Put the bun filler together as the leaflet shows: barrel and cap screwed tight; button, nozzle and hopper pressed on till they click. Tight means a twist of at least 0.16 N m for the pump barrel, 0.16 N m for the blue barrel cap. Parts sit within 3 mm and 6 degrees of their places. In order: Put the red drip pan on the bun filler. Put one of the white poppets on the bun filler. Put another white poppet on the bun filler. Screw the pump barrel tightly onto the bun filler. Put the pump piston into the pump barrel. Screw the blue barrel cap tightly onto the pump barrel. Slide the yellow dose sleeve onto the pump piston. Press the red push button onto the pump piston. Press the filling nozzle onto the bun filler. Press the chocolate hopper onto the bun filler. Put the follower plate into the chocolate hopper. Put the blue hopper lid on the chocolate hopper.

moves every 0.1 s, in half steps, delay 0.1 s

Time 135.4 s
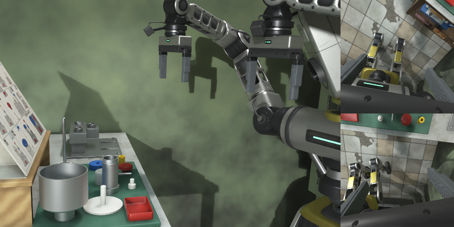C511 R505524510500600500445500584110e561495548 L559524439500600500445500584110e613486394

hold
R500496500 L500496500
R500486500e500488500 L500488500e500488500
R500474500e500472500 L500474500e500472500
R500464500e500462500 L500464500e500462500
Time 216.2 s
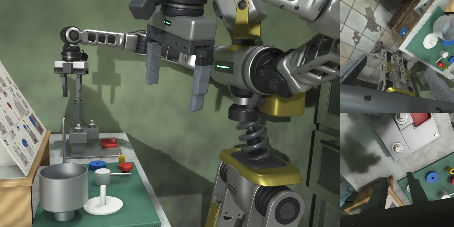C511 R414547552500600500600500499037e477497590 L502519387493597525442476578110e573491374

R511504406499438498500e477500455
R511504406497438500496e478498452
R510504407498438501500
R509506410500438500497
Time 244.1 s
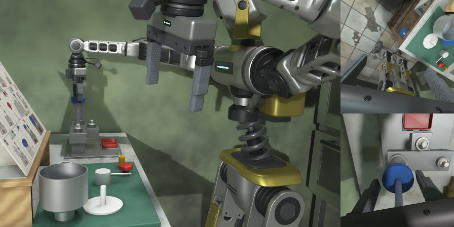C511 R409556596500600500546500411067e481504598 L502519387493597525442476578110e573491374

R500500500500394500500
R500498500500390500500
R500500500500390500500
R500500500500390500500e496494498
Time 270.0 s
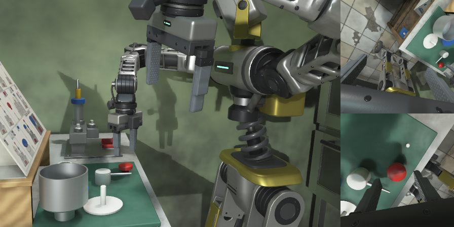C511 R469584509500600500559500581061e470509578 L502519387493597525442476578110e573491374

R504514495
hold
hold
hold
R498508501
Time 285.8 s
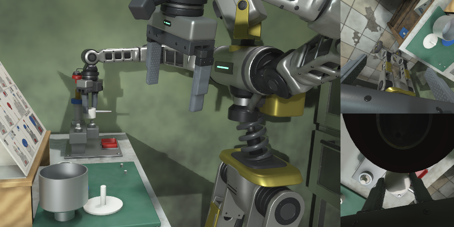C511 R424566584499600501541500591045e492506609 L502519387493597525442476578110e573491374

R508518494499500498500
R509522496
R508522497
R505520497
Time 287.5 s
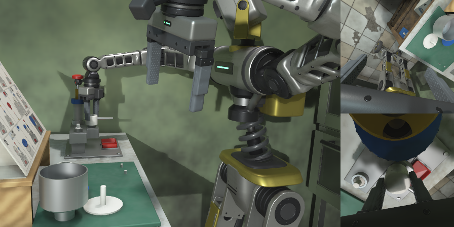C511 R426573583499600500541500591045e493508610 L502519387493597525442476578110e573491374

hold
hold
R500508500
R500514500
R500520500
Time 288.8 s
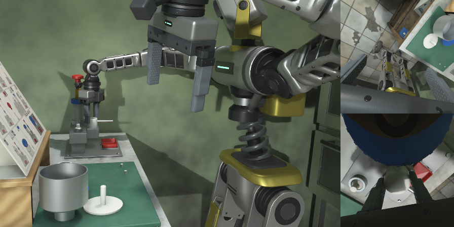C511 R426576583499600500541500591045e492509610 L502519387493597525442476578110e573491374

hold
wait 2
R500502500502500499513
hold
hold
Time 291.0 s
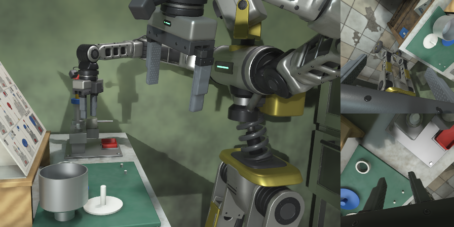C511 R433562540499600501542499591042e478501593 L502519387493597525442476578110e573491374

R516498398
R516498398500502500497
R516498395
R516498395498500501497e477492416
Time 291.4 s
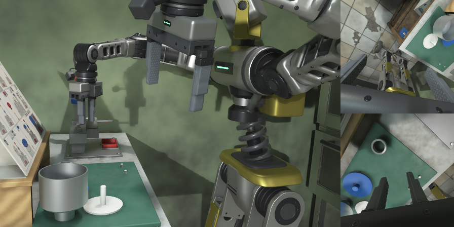C511 R437562514500600501543499590036e471500577 L502519387493597525442476578110e573491374

R515498396498500501500e483492414
R516498398500502500496e488498410
R517500397e494502409
R516500398498500501497e499504405
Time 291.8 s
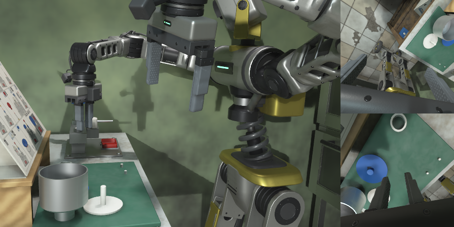C511 R440561494500600501543499590029e466499558 L502519387493597525442476578110e573491374

R516504398498500501500e506508405
R515506396498502501497e514508399
R516508395
R515512404
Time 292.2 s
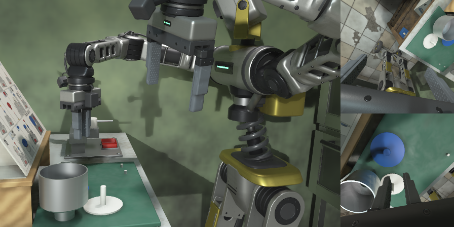C511 R444562468500600501544499590023e468500536 L502519387493597525442476578110e573491374

R513518415
R509520437
R504520465
R500516486500500500497
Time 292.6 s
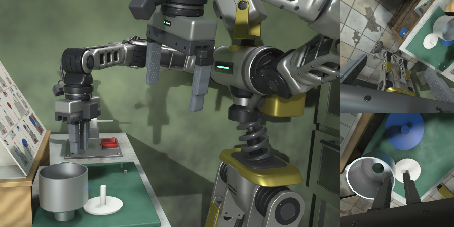C511 R447565450500600501545499590023e475506516 L502519387493597525442476578110e573491374

hold
hold
hold
hold
hold
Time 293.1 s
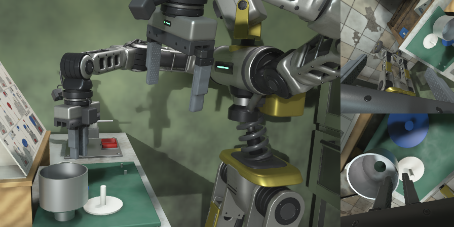C511 R447567448500600501545499590020e476507514 L502519387493597525442476578110e573491374

R498508501
R500518503498500501500
R500532503
R501544502
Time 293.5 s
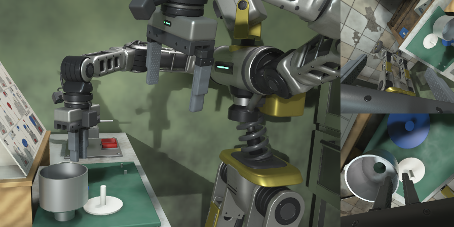C511 R447570448499600500545500589020e476508514 L502519387493597525442476578110e573491374

R502548499
R502544499
R500534500
R500524500e502508496
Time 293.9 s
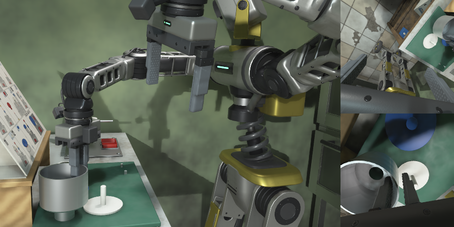C511 R447579448500600500545500590020e476514514 L502519387493597525442476578110e573491374

R500512500e502500499
hold
hold
R498500501500500500480
hold
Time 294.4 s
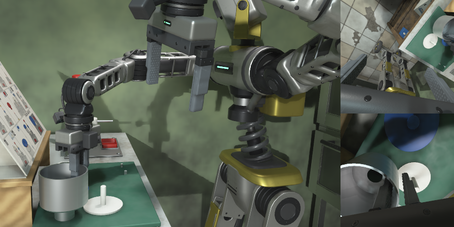C511 R447582448500600500544500590020e476515514 L502519387493597525442476578110e573491374

hold
hold
hold
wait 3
R500488500
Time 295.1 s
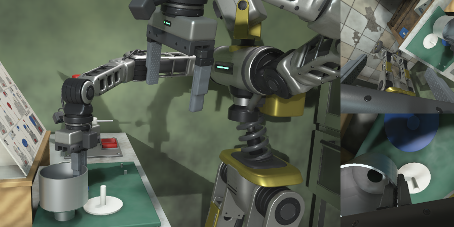C511 R447582448500600500544500590004e476515514 L502519387493597525442476578110e573491374

R500474500
R499448498
R500426503
R497416520
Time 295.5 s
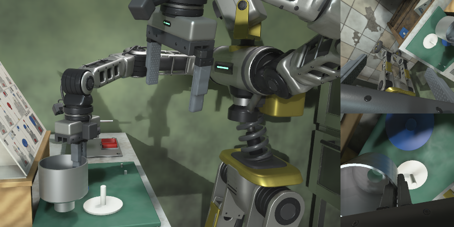C511 R447574449500600500544500590004e476512514 L501519387493597525442476578110e573491374

R493420542e478446548
R486432566e472450571
R483446583e472458589
R483462593
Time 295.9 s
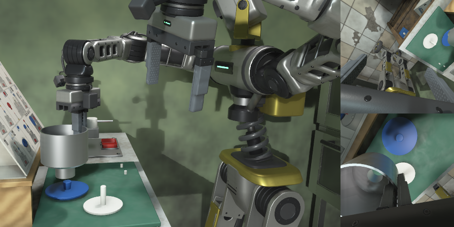C511 R445559460499600500544500590004e471501525 L502519387493597525442476578110e573491374

R482472599
R482478602
R480482600
R482486602e502490592
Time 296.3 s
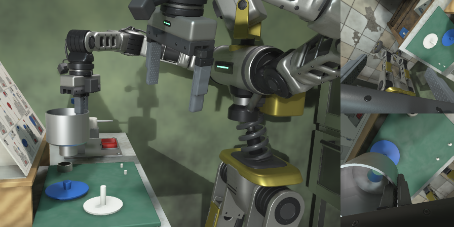C511 R441553481500600500544500590004e467496546 L501519387493597525442476578110e573491374

R480488603e509490592
R480488603e514496588
R482488602e518500583
R480486600e522500580
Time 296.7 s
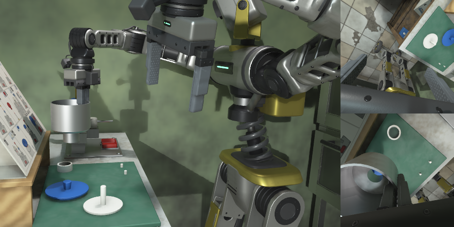C511 R437551501500600500544500590004e468495566 L502519387493597525442476578110e573491374

R480488600e526504577
R482488602e528504571
R480488600e530506567
R480488600e530508560
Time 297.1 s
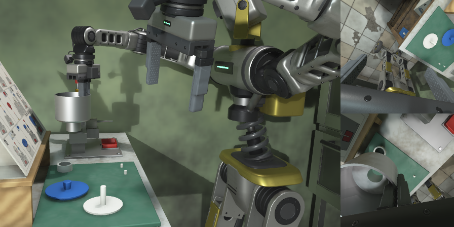C511 R432548527500600500544500590004e474496583 L501519387493597525442476578110e573491374

R480488600e532508556
R482490602e534508552
R482492602e533508546
R482496602e528510539
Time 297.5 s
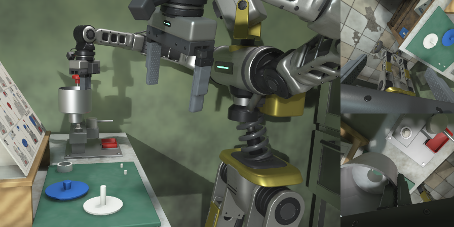C511 R428546549500600500544500590004e481497596 L502519387493597525442476578110e573491374

R480502600e527510535
R481512594e523512528
R485524582e519514523
R489538554
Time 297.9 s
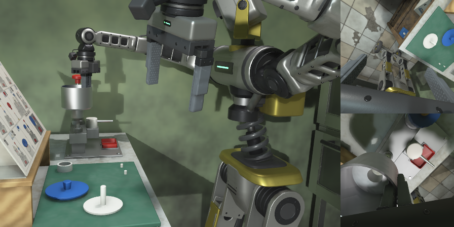C511 R424548571500600500544500590004e487500604 L502519387493597525442476578110e573491374

R494546526
R499540508
R500528500
R502512499
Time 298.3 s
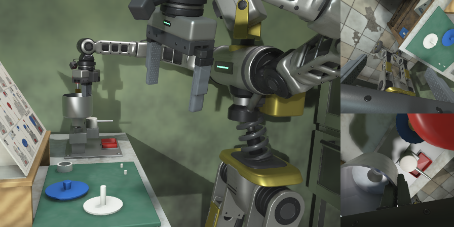C511 R423557576500600500544500590004e489503606 L501519387493597525442476578110e573491374

R500502500
hold
hold
R500502497498500501500
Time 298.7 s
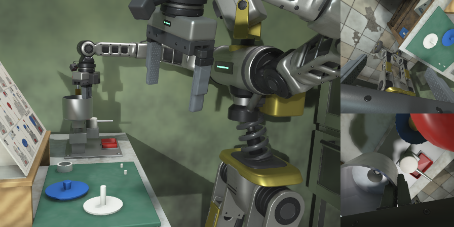C511 R423558576500600500544500590004e489504606 L501519387493597525442476578110e573491374

R502506496496500501500
R500508497
R502506499
R502508499
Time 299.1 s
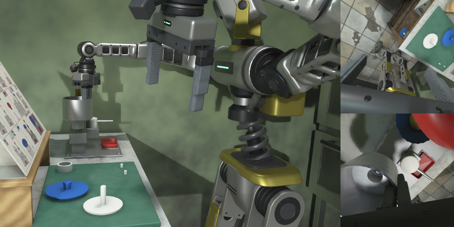C511 R423559576499600499545501590004e489505606 L502519387493597525442476578110e573491374

hold
hold
R500500500
R500496500
hold
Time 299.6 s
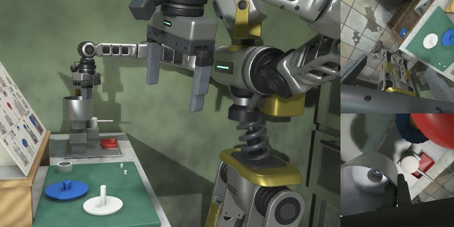C511 R423559576499600498545502590004e489505607 L502519387493597525442476578110e573491374

R502500499
R500504500
R500506500
R500508500500500500500
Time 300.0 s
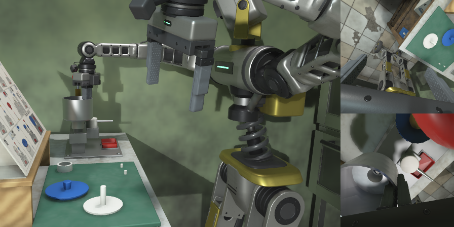C511 R423559576499600498544502590004e489505607 L502519387493597525442476578110e573491374

hold
hold
R500502500
R500496500
R500492500
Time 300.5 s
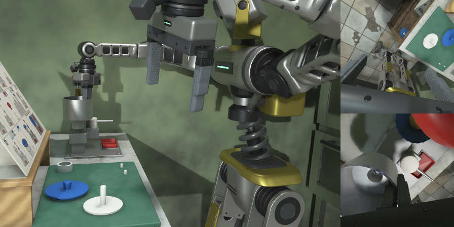C511 R423559576499600499544501590004e489505607 L502519387493597525442476578110e573491374

R499488498
hold
R499494498
hold
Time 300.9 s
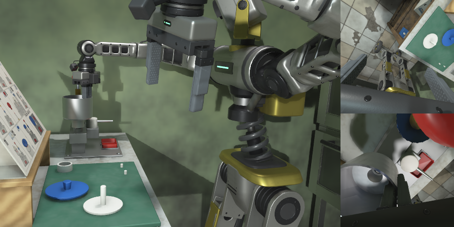C511 R423558576500600499544501590004e489504606 L501519387493597525442476578110e573491374

hold
R500502500
R500508500501500502500
R501512502
R500510500
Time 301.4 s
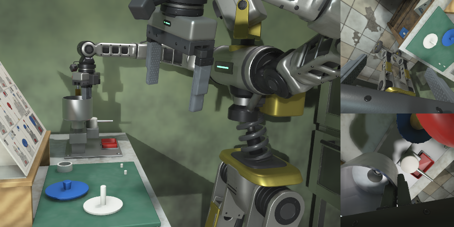C511 R423559576499600500544500590004e489505606 L501519387493597525442476578110e573491374

R500508500
hold
hold
R502502499
R502496499
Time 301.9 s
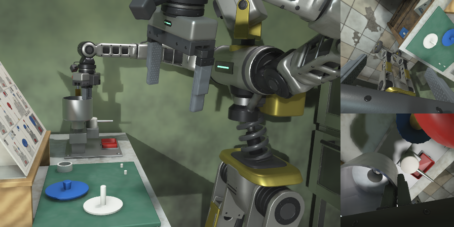C511 R423559576499600499544501590004e489505606 L502519387493597525442476578110e573491374

R503498500
R500500500
R500504500
R500506500
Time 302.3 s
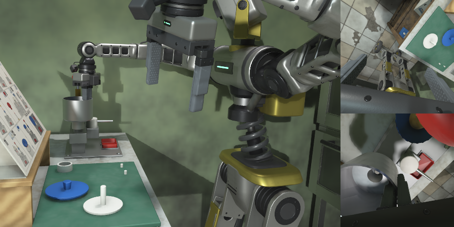C511 R423560576499600500544500590004e489505607 L502519387493597525442476578110e573491374

hold
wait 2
R499500498
R499504498
R502508499
